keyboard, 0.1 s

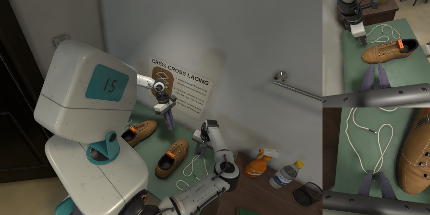R 313 906 575, 0 100 0, -86 0 51, 26. L 130 767 652, 34 88 -33, -63 -4 -77, 13. Base. Camera 924, 6 68 73, 100 -9 0

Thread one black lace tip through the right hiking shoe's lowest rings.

-
